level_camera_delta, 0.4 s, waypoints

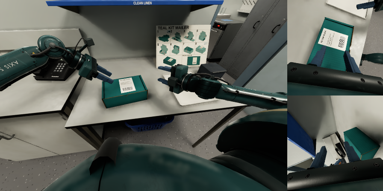R 84 263 398, -63 22 75, 6 97 -24, 50. L -162 268 378, 64 73 25, 35 1 -94, 50. Base. Head -17 46. Camera 414, 0 72 69, 100 0 0

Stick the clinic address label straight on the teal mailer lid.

R500500500500500500500 L419482486500490497500 E501499
